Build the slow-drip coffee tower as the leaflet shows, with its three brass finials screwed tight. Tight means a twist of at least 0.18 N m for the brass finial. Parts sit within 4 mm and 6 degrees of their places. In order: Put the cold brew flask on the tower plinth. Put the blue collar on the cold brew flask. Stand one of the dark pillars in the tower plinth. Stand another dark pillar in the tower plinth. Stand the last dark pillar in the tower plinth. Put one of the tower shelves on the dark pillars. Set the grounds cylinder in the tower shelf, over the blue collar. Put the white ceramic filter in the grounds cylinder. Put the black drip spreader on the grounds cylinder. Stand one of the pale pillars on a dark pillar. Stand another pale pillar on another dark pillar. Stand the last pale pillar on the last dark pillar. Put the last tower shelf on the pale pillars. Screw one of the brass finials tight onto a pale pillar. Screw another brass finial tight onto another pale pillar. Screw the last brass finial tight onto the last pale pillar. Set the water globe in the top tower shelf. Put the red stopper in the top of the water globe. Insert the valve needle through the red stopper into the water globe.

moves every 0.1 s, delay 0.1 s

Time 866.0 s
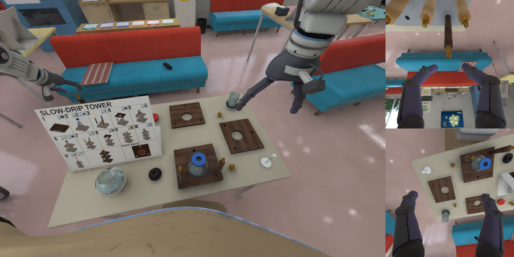C554 R550566315500600500400500507126t500426646i500574647e592492282 L355602380487582555403500476048t500532646i500468647e377531288 E504554

hold
hold
L502510498t500494500i500505500
L503523499
L502530499501501500500t500494500i500505500
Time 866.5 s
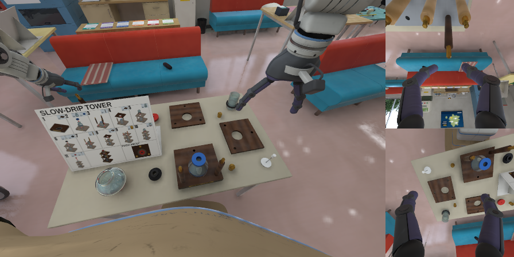C554 R550566315500600500400500507126t500426646i500574647e592492282 L355603380487582555403500476046t500531646i500469647e377532288 E504554

L502529499t500494500i500505500
L501526498t500494500i500505500
L502520498t500494500i500505500
L501510498t500494500i500505500
L501502498t500494500i500505500
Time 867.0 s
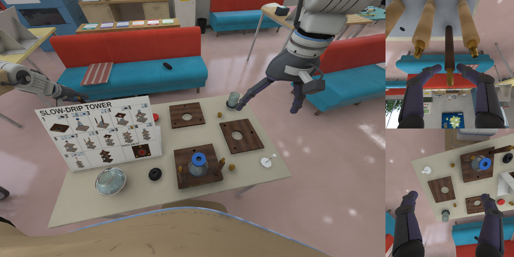C554 R550566315500600500400500507126t500426646i500574647e592492281 L355618380487582556403500477028t500521646i500476647e379540290 E504554

Lt500494500i500505500
Lt500494500i500505500
Lt500495498i500507498
Lt500487494i500520492
Lt500480489i500531484
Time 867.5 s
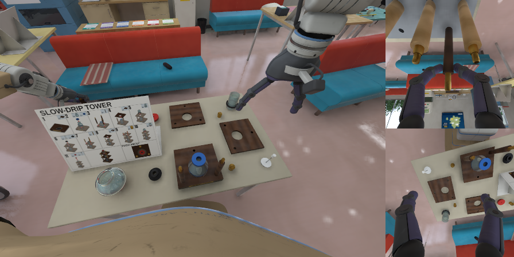C554 R550566315500600500400500507126t500426646i500574647e592492282 L355619380487582556403500477018t500515647i500480647e379541290 E504554

Lt500479489i500533483
Lt500479489i500533483
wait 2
L501489498
L502481498
L502476498e499486501
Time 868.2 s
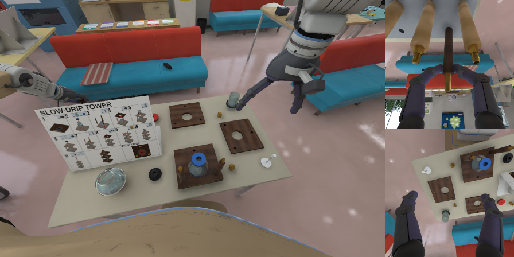C554 R550566315500600500400500507126t500426646i500574647e592492281 L355618380487582556403500477015t500513645i500482646e378541289 E504554

L504476499e501486502
L513475504500504500500e505487505
L525476510499510500500
L541476514499516500500
L554478515499519500500
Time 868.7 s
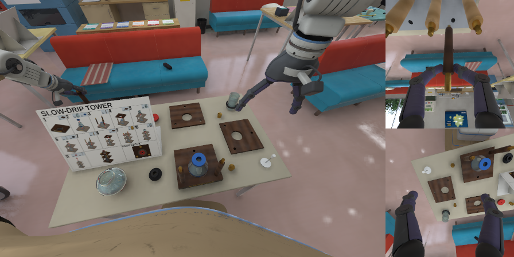C554 R550567316500600500400500507126t500426646i500574647e592493282 L360608383491582557401500483015t500513645i500482646e379534290 E504554

L564479513500522500500
L566482508500522500500
L568484502500521500500
L569486498499520500500e515487509
L569487493499519500500
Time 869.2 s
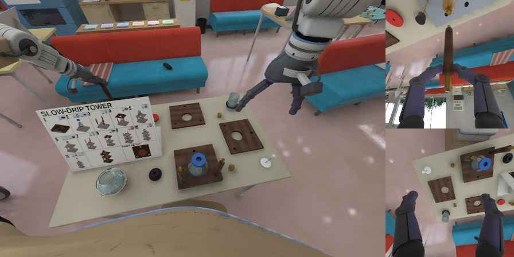C554 R550567315500600500400500507126t500426646i500574647e592493282 L392599388511582556402500520015t500513645i500482646e384529294 E504554

L569487488499519500500
L568487485500517500500
L567488483500516500500
L566489482500515499500
L566490479499515499500
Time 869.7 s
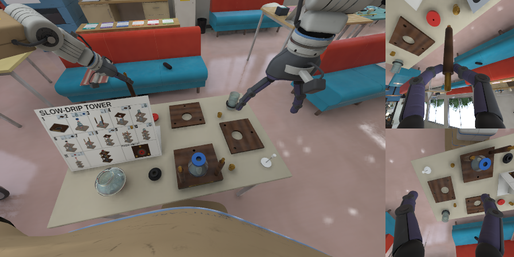C554 R550566315500600500400500507126t500426646i500574647e591492281 L427592383527583549413499549015t500513645i500482646e389522297 E504554

L566493474499514500500e519492509
L564495470500513500500e518493508
L559500464500513499500e514498507
L555504457500513499500e511501506
L549508453500512499500e509502505
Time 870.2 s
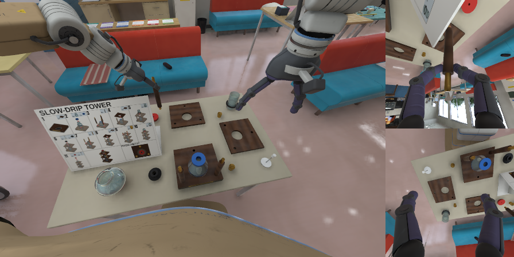C554 R550566315500600500400500507126t500426646i500574647e591492281 L460590369538583541428500569015t500513645i500481646e397518301 E504554

L548511449500512499500
L545514448500511499500
L544516447500511499500
L541517448500510499500
L540519449500509499500e527509511
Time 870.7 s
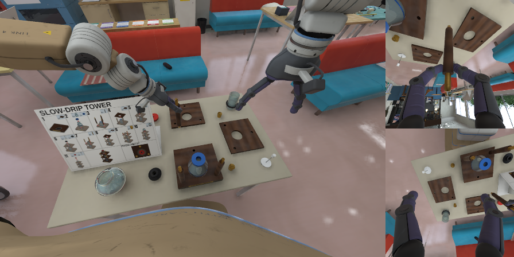C554 R550566315500600500400500507126t500426646i500574647e591492282 L484596344546582533443500582015t500513645i500481646e403521304 E504554

L533520457500507499500
L525520467500505500500
L513517481
L505514491
L501507497
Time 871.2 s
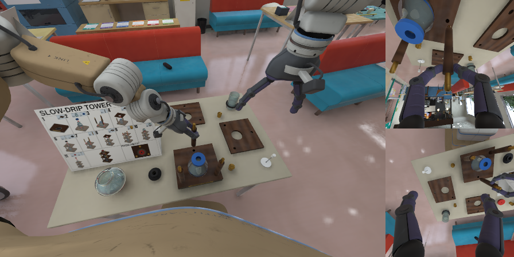C554 R550566315500600500400500507126t500426646i500574647e591492282 L499607325550582528452499588015t500513645i500481646e414526308 E504554

hold
L500498499500501499500
hold
L499499499500500500500
hold
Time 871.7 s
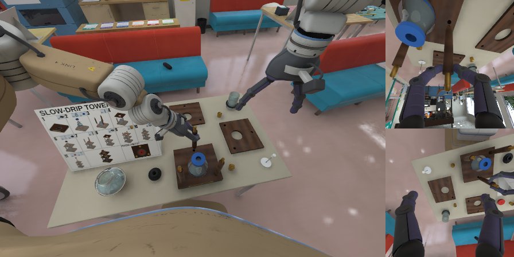C554 R550566315500600500400500507126t500426646i500574647e591492282 L500609325551582527453500588015t500513645i500481646e414528309 E504554

hold
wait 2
L499499500
hold
L499499499
hold
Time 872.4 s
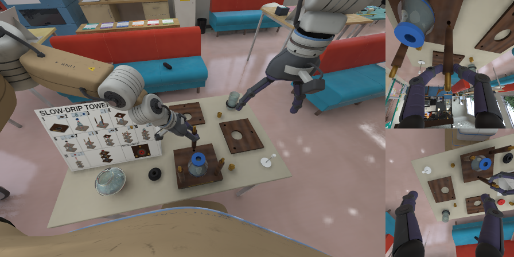C554 R550566315500600500400500507126t500426646i500574647e591492282 L500609325551582527452500588015t500513645i500481646e414528309 E504554

hold
L499503501499500500500
L499508502498500500500
L499510502497500499500
L499509500
L499508499
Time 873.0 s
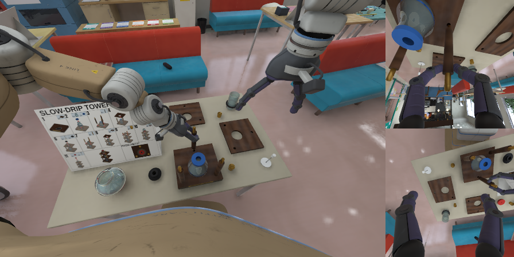C554 R550566315500600500400500507126t500426646i500574647e591492282 L499612326551582525452502588015t500513645i500481646e414531309 E504554

L500507499
L500503499
hold
L500499498
hold
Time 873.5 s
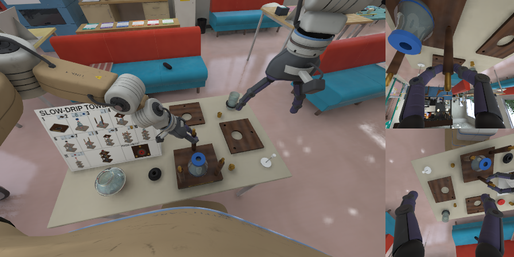C554 R550566315500600500400500507126t500426646i500574647e591492282 L499616326551582525452503588015t500513645i500481646e413534309 E504554

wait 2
L500502499
L500506499
L500508499
L499507499
L499504499t500480490i500534482
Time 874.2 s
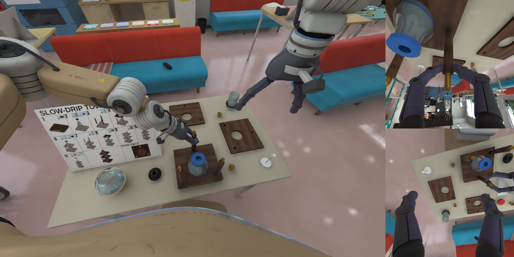C554 R550566315500600500400500507126t500426646i500574647e591492282 L499618326551582525452503588015t500513645i500481646e414536309 E504554

hold
hold
R504508504504498500500t500512500i500488500e504502500 Lt500490496i500518493
R508518509508497500500e509503498 L500499499t500499500i500500501
R513530515510496500500t500511499i500489499e512506499 Lt500502500i500498500
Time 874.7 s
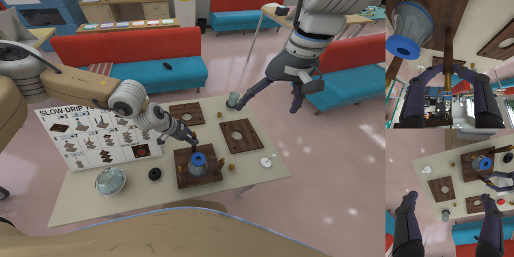C554 R550567316500600502400500506126t500428647i500571647e592492282 L499619326551582525452503588015t500513645i500481646e414537309 E504554

R517539521511495500500t500503500i500501500e515514504 L500498499501500501500t500504500i500496500
R520546525512495500500t500503502i500491502 L498492498t500513500i500491500
R521550526513495501500t500498500i500497500 L496485497t500514500i500490500
R522553527513495501500t500501499i500497499 L494481496t500510500i500495500
R522552527513495501500t500502499i500501499 L495480496501500500500t500503500i500499500e497483499
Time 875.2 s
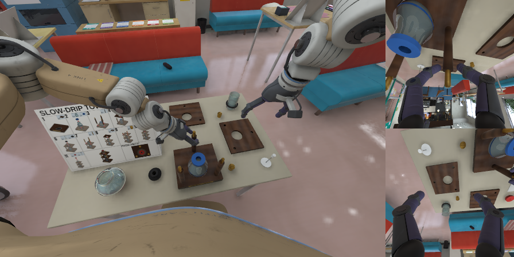C554 R559589328500598520400500498102t500439647i500557648e600501284 L498617325551582526452502588036t500525646i500473647e413534309 E504554

R522552527513495501500t500508501i500489501 L495480496501500501500
R522554527513495501500t500502500i500500499 L495480496
R522553527513495501500t500506500i500490500 L495480496
R521553526513495501500t500498499i500506499e519554498 L493480496501501500500
R520554523513495502500e517553494 L487476494501503500500
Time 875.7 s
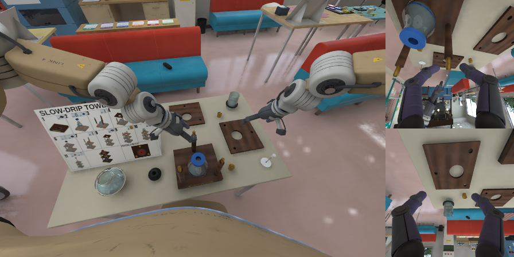C554 R569616343495592539401500488092t500444647i500553647e609522287 L496607324550582527452501588040t500528646i500472647e410526307 E504554

R518554520512496502500e510551494 L479471492500505500500
R514548516511496501500e505547494 L465469489500508500500
R510540511509497501500t500499500i500501500e503543492 L452471487500510500500
R505530505506498501500e500533494 L442476484500511500500
R502518501504499501500 L440480483499512500500
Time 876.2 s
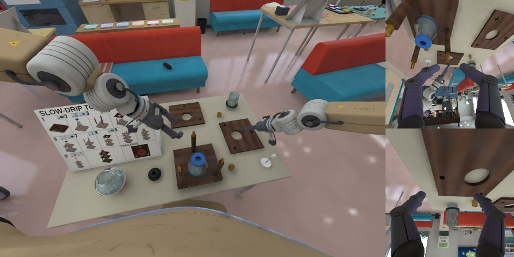C554 R577643353490584553402500481100t500442646i500558647e614547284 L482593320553582523461499592040t500528646i500472647e393518298 E504554

R500509499 L437483483499513500500
R500502499 L439485483499513500500
L445488485500511500500
L454490487499510500500
L468493490499509501500
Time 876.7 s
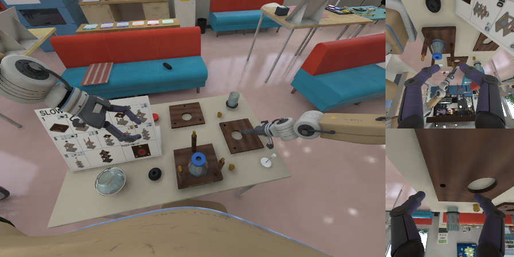C554 R578648354488582556402500480100t500441646i500558647e614552283 L452585312557581512481499598040t500528646i500472647e367523273 E504554

L479495493499507501500
L490497496500504501500
L497498498
hold
hold
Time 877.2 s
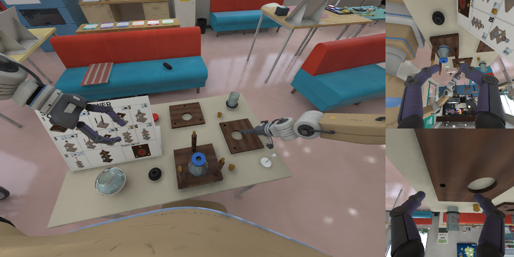C554 R578648354488582556402500480100t500441646i500558647e614552283 L442583309557582506490500600040t500528646i500472647e362525265 E504554

hold
hold
R500498498
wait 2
R500498499
hold
R500500499t500506500i500495500
R500507499
R499514499i500495500
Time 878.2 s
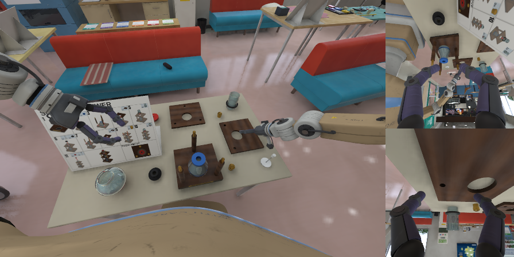C554 R578648354488582556402500480098t500442646i500557647e614552283 L442583309557582506490500600040t500528646i500472647e363525265 E504554

R500517499i500495500
R500513499i500495500
R500507498t500501500i500495500
Rt500503500i500495500
R501499499t500504500i500495500
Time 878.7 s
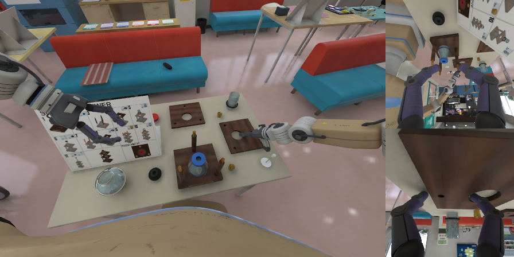C554 R578655354488582556402500480086t500447646i500550647e612557284 L442583309557582506490500600040t500528646i500472647e363525265 E504554

Rt500504500i500495500
Rt500503500i500495500
Rt500503500i500499500
Rt500503500
Rt500499500i500499500
Rt500508500i500484499
R500499499t500518498i500470495
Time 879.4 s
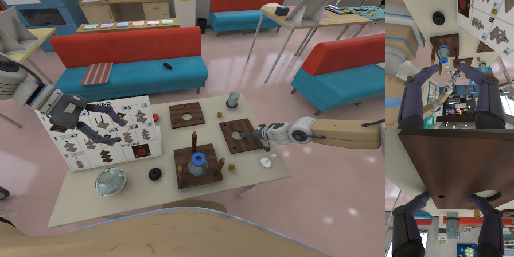C554 R578655354488582556402500480074t500453646i500544647e612557284 L442583309557582506490500600040t500528646i500472647e363525265 E504554

Rt500525497i500463492
hold
R500494499t500527496i500462491
R500486499
R497475498501497500500
R492467495500493500500
R486459490500486500500e512472497
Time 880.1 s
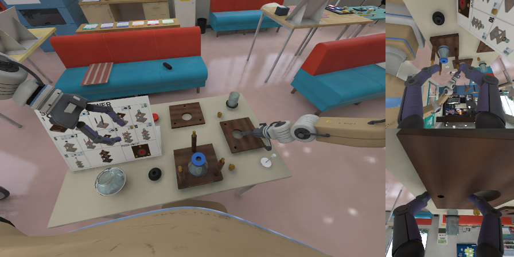C554 R577650354488582556402500479072t500454646i500543646e614554283 L442583309557582506490500600040t500528646i500472647e362525265 E504554

R479453486500480500500e512468496
R475450483500476501500e512466494
R473450482500474501500
R473451482500474501500
R472452481500474501500
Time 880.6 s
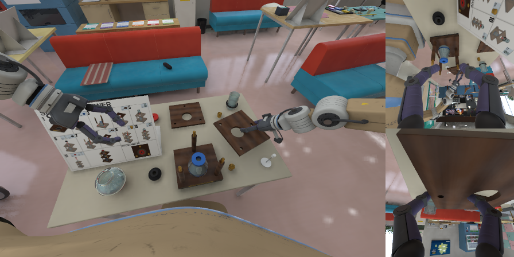C554 R566628347470582549415501447072t500454646i500543646e621538280 L442583309557582506490500600040t500528646i500472647e362525265 E504554

R472452479499473500500
R471452478499473500500
R470455476499474501500e495473500
R470461474499476501500e492476502
R467470469499477500500e489479505
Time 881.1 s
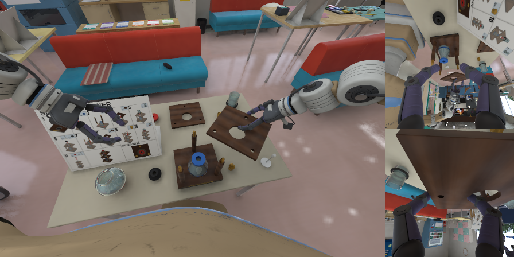C554 R551604336451582531447501415072t500454646i500543646e621524277 L442583309557582506490500600040t500528646i500472647e362525265 E504554

R462478463500477500500
R461486460500478500500
R464492461499481500500
R472496468499485501500
R479497476499489501500
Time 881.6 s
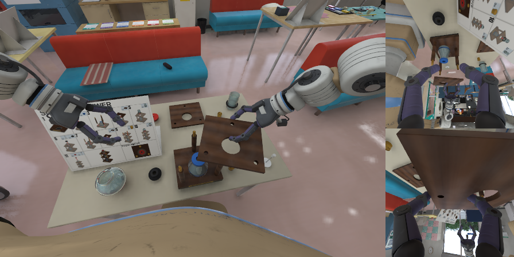C554 R533595318444582511482501402072t500454646i500543646e616517281 L442583309557582506490500600040t500528646i500472647e363525266 E504554

R489498486499494501500
R496498493
R500498497499499500500
hold
hold
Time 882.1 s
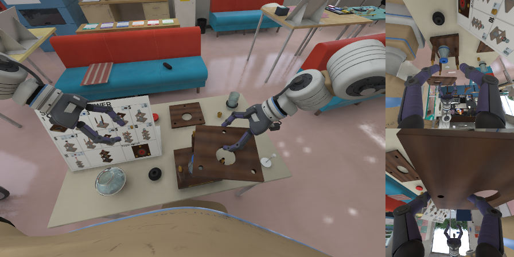C554 R527595311443582504493500400072t500454646i500543646e613516283 L442583309557582506490500600040t500528646i500472647e363525266 E504554

B501501505
B503501520
B505502538
B506503552
B507504561
